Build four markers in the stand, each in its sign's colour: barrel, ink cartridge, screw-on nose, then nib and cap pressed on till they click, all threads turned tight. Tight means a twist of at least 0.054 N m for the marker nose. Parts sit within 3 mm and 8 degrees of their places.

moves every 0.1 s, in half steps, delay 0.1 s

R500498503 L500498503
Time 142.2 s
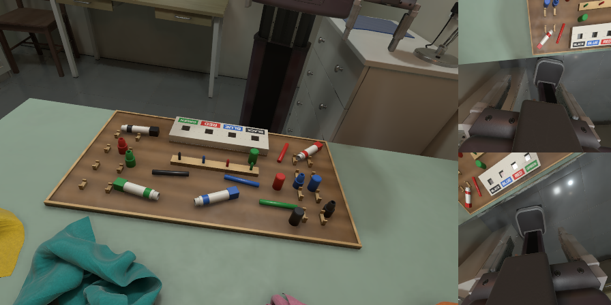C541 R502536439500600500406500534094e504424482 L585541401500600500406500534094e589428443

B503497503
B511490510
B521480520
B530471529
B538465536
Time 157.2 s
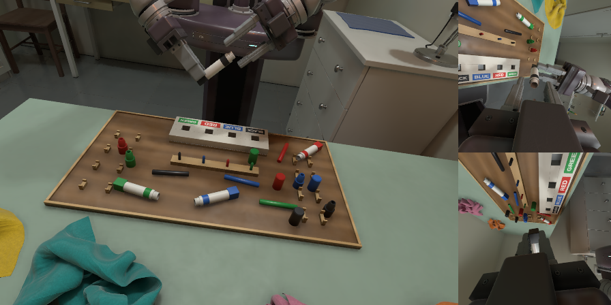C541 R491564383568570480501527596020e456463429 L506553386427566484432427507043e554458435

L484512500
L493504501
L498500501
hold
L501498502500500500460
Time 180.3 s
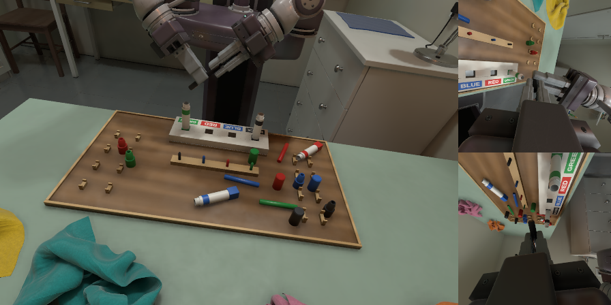C541 R492566383568571479501527596011e457464428 L497561384427566483432427506011e547460422

hold
hold
R501498502
R494490505
R479476509
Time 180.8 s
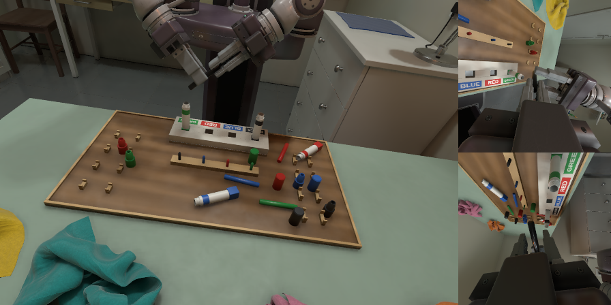C541 R492566383568571480501527596034e457464428 L497561384427566483433426506011e547460422

R470470513500496510500
R467472516502488529500
R468478518506482546500 L515504506499504488500
R470484521506478556500 L540510512498512466500
R472486522506476559511 L558516516499518447500
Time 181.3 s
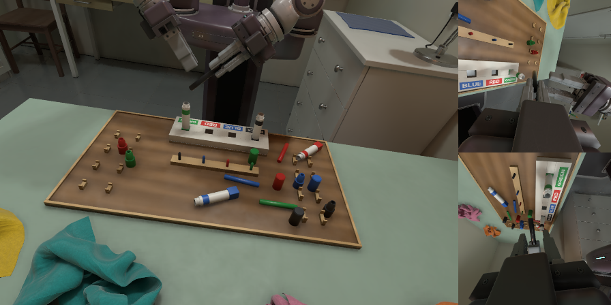C541 R484560386554583486489524597034e458457437 L498562385429568484430429507011e547459423

R472486522507476558500 L566516517500522439500
R473486521506480553500 L571516516501524436500
R480488516506484543500 L570514514503524439500
R486492514506486533500 L567512511503522442500
R490494510504490522500 L559510510503520449500
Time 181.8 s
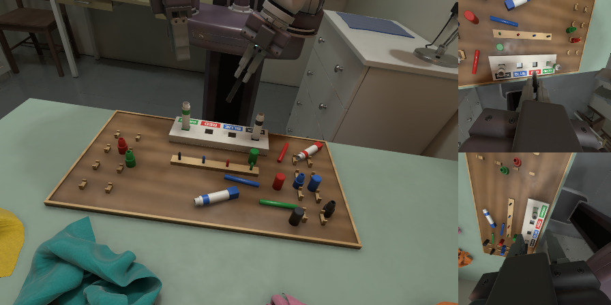C541 R477556391510599498463506593045e466452444 L516566389470595495407472525011e546454430

L547506509503516459500
L531502507503510475500
L512500503501504489500
hold
hold
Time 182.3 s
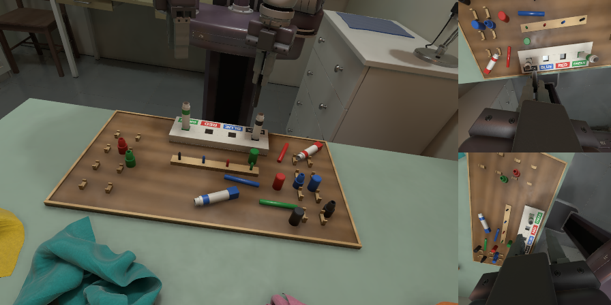C541 R476556392500600500458500591045e468452444 L526567390499600500407499536011e543454429

hold
hold
hold
L510502497
L520506490
L520506487
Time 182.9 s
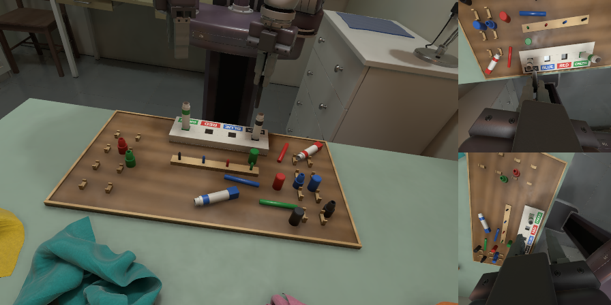C541 R476556392500600500458500591045e468452444 L527568389499600500407499536011e543454429

L517504489
L510506497
L504508502
L500508503
L498508501
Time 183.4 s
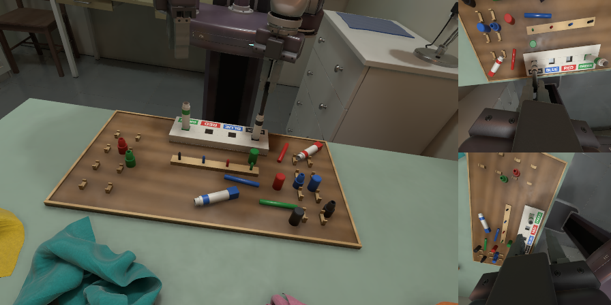C541 R476556392500600500458500591045e468452444 L530570387499600500407500536011e544456426

L501506502
hold
L500498503
hold
L498502501
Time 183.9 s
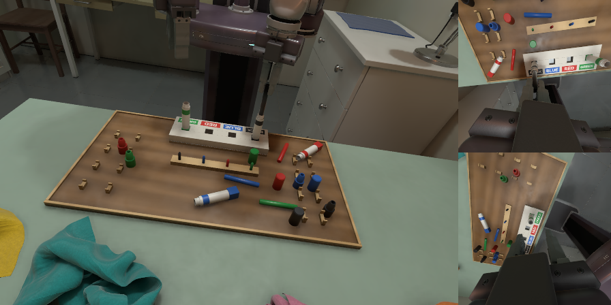C541 R476556392500600500458500591045e468452444 L530571387500600500407500536011e544456425

L501520502
L501540502
L501560502
L501570502
L501562502
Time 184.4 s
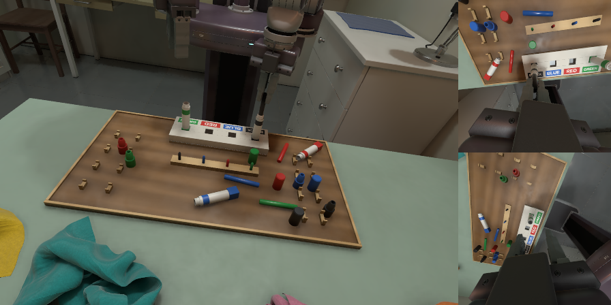C541 R476556393500600500458501591045e468452444 L530579387499600500407500536011e542459421

L502548503
L501530504
L501518504
hold
hold
L502512503502500499510
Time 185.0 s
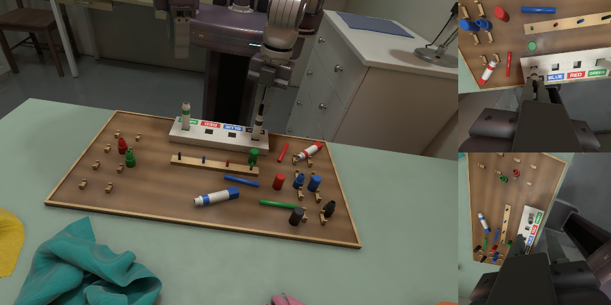C541 R476556393500600500458500591045e468452444 L530585387499600499407500536011e540464415

hold
hold
hold
L500486503
L500468503
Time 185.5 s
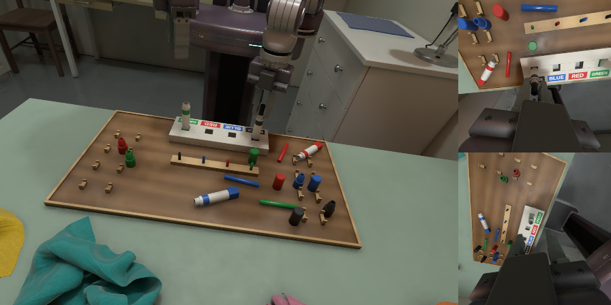C541 R476556392500600500458500591045e468452444 L530587387500600500407500536021e539465414

L500460503
L500464503
L500476500
L500488500
hold
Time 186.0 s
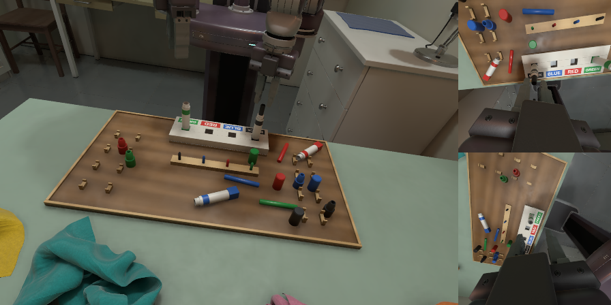C541 R476556392500600500458500591045e468452444 L530579387500600500407500536021e542460420

hold
L500500503500500500479
hold
hold
hold
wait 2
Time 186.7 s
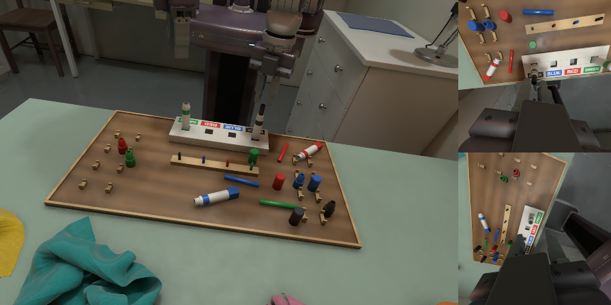C541 R476556392500600500458500591045e468452444 L530579387500600500407500536013e542460420

hold
hold
L501506502
L501518502
L501526502
L500532503
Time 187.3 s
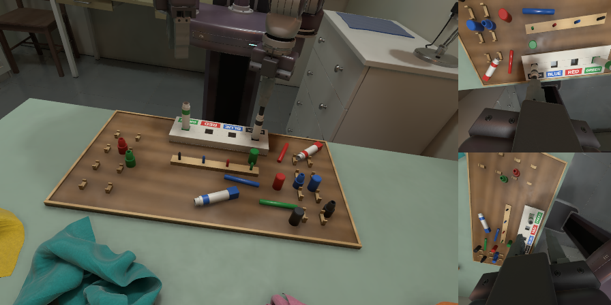C541 R476556392500600500458500591045e468452444 L530580387500600500407500536000e541461418

L501542504
L502540503
L502530503
hold
L502524503
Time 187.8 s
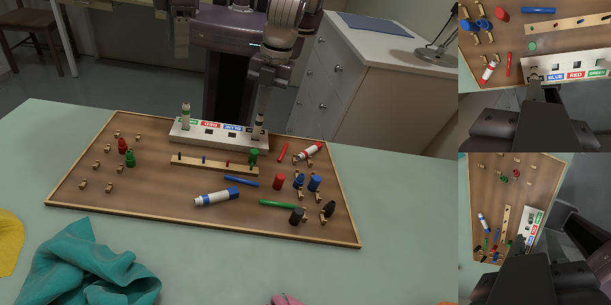C541 R476556393500600500458501591045e468452444 L530585387500600499407500536000e540464415

hold
hold
L505504503503476500540
L508482504501448502540
L520454500500422500538
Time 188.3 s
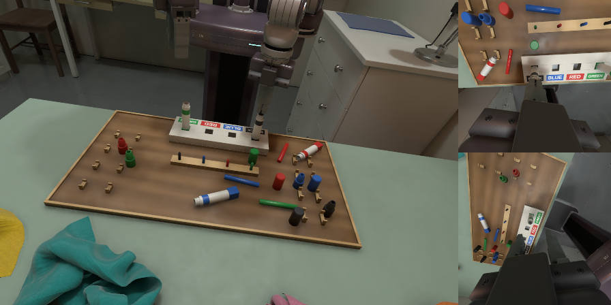C541 R476556392500600500458500591045e468452444 L530584387500600500403500524018e540464415

L537434502500406500500
L559454504500398500500
L575486502500396500500
L580514498500396500500
L579534497502396499500
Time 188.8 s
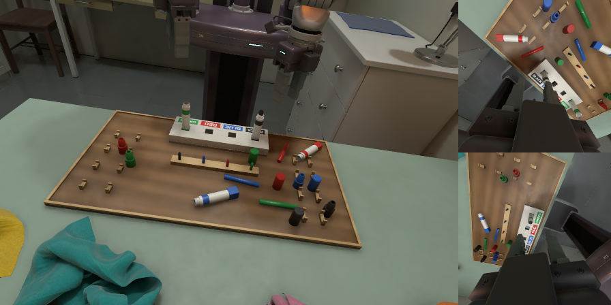C541 R476556393500600500458500591045e468452444 L545575387499600499422499438041e549457423

L573548499502396499500
L567556501500396500500
L562560502499396498500
L558562503500398497500
L552560502500404497500
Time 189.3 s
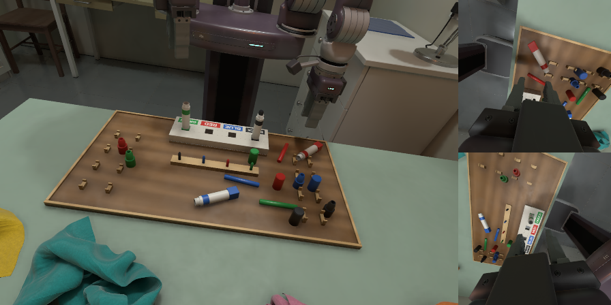C541 R476556392500600500458500591045e468452444 L563590387499600500509500400041e560465412

L545554503499414498500
L532540502499438498500
L520524502499462498500
L508510501499482498500
hold
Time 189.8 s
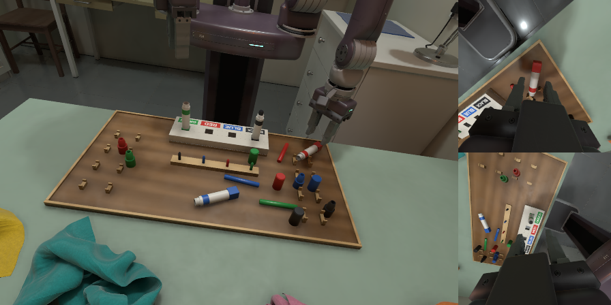C541 R476556392500600500458500591045e468452444 L572601387500600500564500423041e569475403

L500498503500500500500
hold
hold
L500518500
L498536501
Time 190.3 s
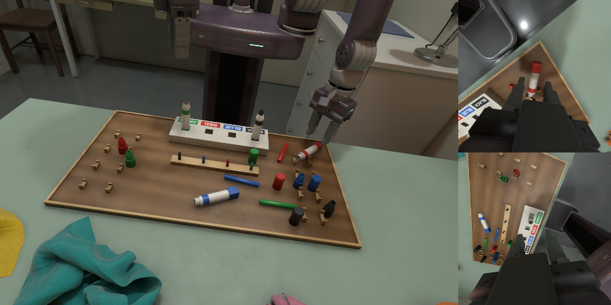C541 R476556392500600500458500591045e468452444 L572602387500600500565500424041e569475403

L500544500
L498544501
L498534501
L500522503
L500510503
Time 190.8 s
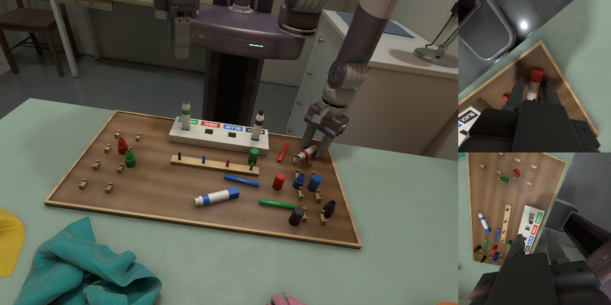C541 R476556392500600500458500591045e468452444 L572613386500600500565501424041e570485396

hold
L498498501
L498498501499500498460
hold
L500498503500500500500
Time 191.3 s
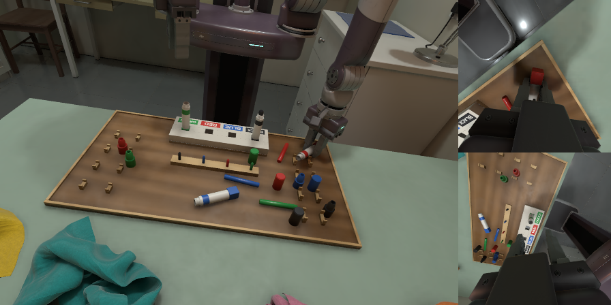C541 R476556392500600500458500591045e468452444 L572614387500600500565500424020e570487396

hold
hold
hold
R516492500491478482497 L498478501
R533486497479456463500 L498454501
R538482496471448459500 L488434501498506504500
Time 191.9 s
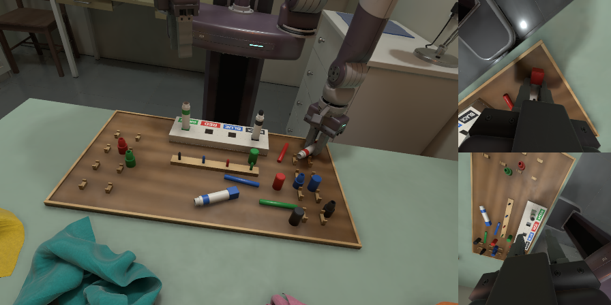C541 R479555392510599496449509585042e467452445 L572611386500600500565500424020e570485397

R538482496466448460500 L478422502497512510500e490436546
R538482496462450461500 L460422498495522517500e489438544
R539484492456452463500e491500507 L437428494491534525500e484450551
R541486491450452466500e487514500 L414434491488542533500e491476530
R544488491443454466500 L397438489484546538500
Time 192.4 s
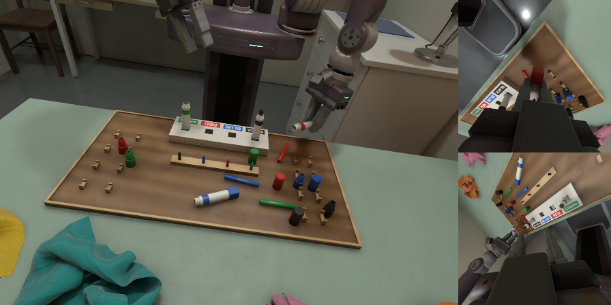C541 R490551390549584478428554543042e463451450 L562591386486599496547503412020e566469409

R541494488447462471500 L387442489481548538500
R531504488468480485500 L384446492478548540500
R521510491488494494500 L384448492475548540500
L386446491474546538500
L391448494476542537500
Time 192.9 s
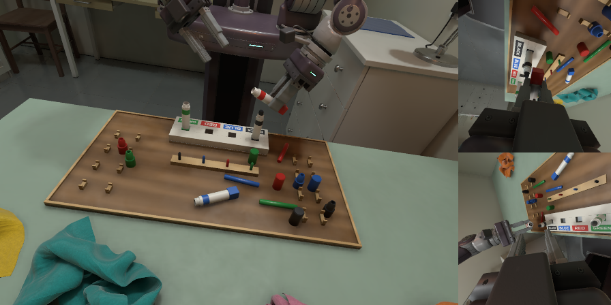C541 R498552387568566468432573507042e461457446 L531577383451587493505494400020e560463415

R500498503 L405456496476536534500
L426464497480528526500
L452474497486518518500
L474486500491510512500
L488494501
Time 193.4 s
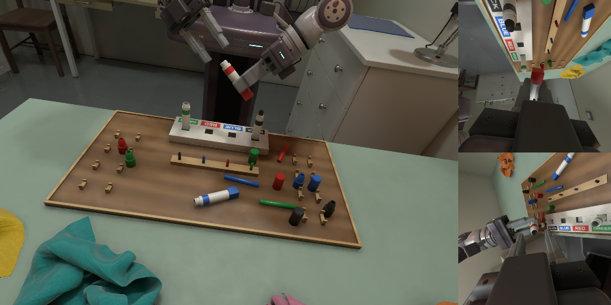C541 R498552387568566468433574507042e461457446 L511568381431572495482476405020e554463415

hold
hold
hold
hold
R510510497
R519520492499498498500
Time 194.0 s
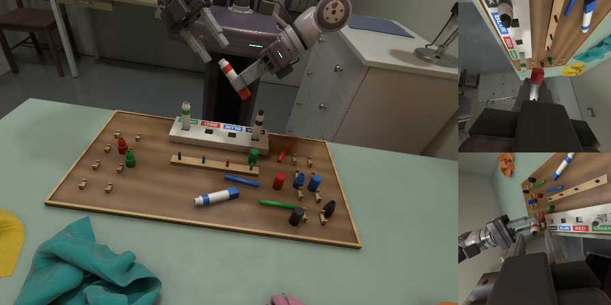C541 R499552387568566468433574507042e461457446 L510567381430571494482475405020e554463415

R525524490
R528526491500500500500
R522520493
R515512496
R507506499
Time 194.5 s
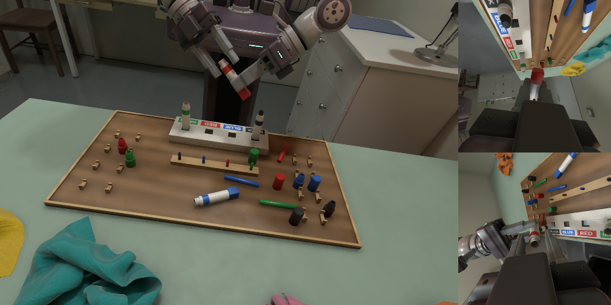C541 R505559384569565468433574506042e464461439 L510567381430571494482475405020e554463415

hold
hold
R500498500500500500460
R501498502500500500460
R500498503500500500460
hold
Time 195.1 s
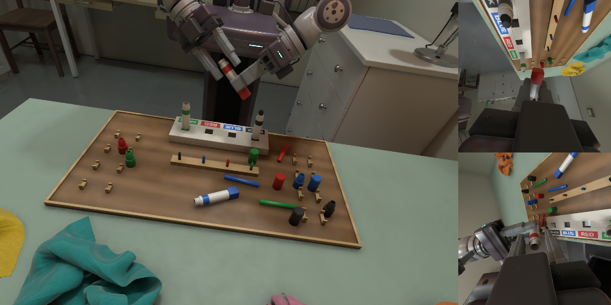C541 R506559384569565468433574507042e464462438 L510567381430571494482475405020e554463415

hold
R501498502500500500479
hold
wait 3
L500498503500500500523
hold
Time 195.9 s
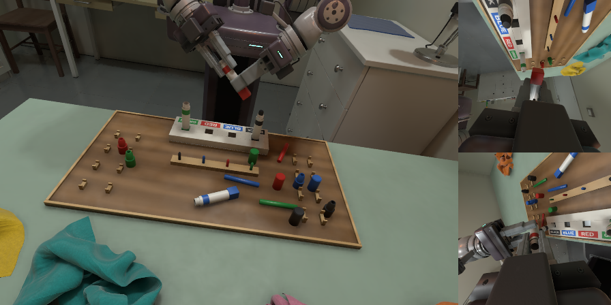C541 R506559384569565468433574507020e464462438 L510567381430571495482475405020e554463415

hold
hold
L508492501
L522478503
R500498503 L531472501
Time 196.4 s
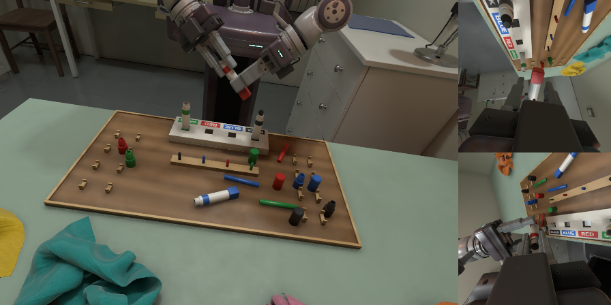C541 R506559384569565468433574507020e464462438 L511567381430571495482475405043e554463415

L532476492502500496500
R497512505506500511500 L526500475510492487497
R490538510515498529500 L515534455520480474500
R484558512523496545500 L506560439528470461500
R480570516530498558500 L500574432529462452500
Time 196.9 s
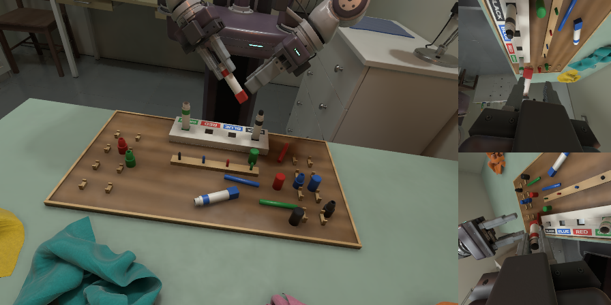C541 R505563385562574473426566510020e466462437 L518566376438578496486484402040e556462416

R477568516529500559500 L498574433524460450500
R478556514522500554500 L497564441515462455500
R481550515518500549500 L498556448511462459500
R486542514515500542500 L499554453508464461500
R487532510512500534500 L499552453506466462500
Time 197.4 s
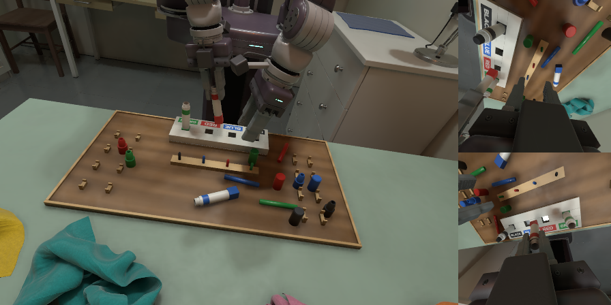C541 R500581388517598494404518519020e478464426 L518585358476597500520505402040e543475403

R489520506507500522500 L499540463502472468500
L499526476498480478500
L497512490497490490500
hold
L501500502
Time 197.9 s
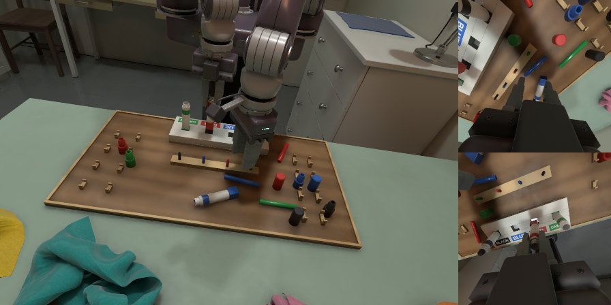C541 R498586389500600500402500520020e484468422 L518594349499600500541500409040e534487396

L501500502500500500500
hold
hold
R500498503498500501500
hold
